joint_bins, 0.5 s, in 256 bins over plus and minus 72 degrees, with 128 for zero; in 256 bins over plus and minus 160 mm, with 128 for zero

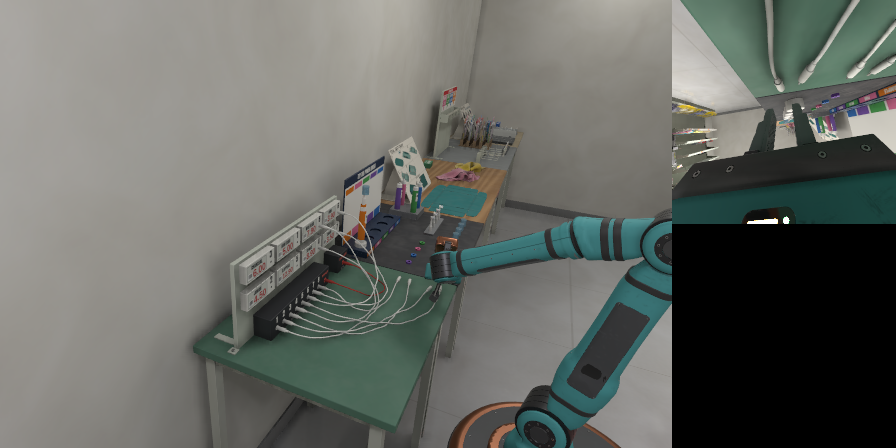R joints 28 -17 139 -66 52 105, 371 -349 53, -4 -80 -60, 100 -4 0, 24. Base. Camera 470 1011 795, 18 -90 -39, -97 -22 5

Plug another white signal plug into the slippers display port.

128 132 132 122 126 139 56 128 128 128
